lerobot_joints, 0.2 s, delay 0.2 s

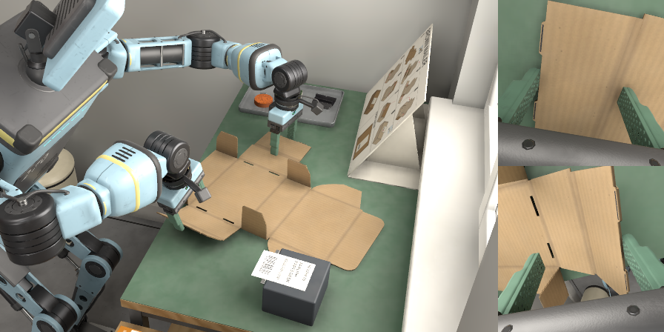R joints 139 27 -98 105 -78 68 -93, 499 -26 96, 7 29 -95, -17 -94 -30, 80. L joints 107 55 -67 82 82 -97 14, 579 396 15, -2 -5 -100, -20 -98 5, 81. Torso joints 286. Base. Camera 979 -961 1046, -27 74 -62, 93 36 2
{"right_j1.pos": 138.5, "right_j2.pos": 27.3, "right_j3.pos": -97.7, "right_j4.pos": 105.0, "right_j5.pos": -78.2, "right_j6.pos": 68.3, "right_j7.pos": -93.0, "right_grip.pos": 73, "left_j1.pos": 107.4, "left_j2.pos": 54.5, "left_j3.pos": -66.6, "left_j4.pos": 81.9, "left_j5.pos": 81.8, "left_j6.pos": -97.2, "left_j7.pos": 13.6, "left_grip.pos": 74, "t1.pos": 285.6, "forward.pos": 0.0, "left.pos": 0.0, "turn_left.pos": 0.0}

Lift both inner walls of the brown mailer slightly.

{"right_j1.pos": 142.4, "right_j2.pos": 27.3, "right_j3.pos": -96.4, "right_j4.pos": 103.7, "right_j5.pos": -73.9, "right_j6.pos": 73.5, "right_j7.pos": -94.1, "right_grip.pos": 46, "left_j1.pos": 107.2, "left_j2.pos": 54.3, "left_j3.pos": -66.6, "left_j4.pos": 81.7, "left_j5.pos": 82.3, "left_j6.pos": -97.0, "left_j7.pos": 13.2, "left_grip.pos": 73, "t1.pos": 285.8, "forward.pos": 0.0, "left.pos": -0.1, "turn_left.pos": 0.0}
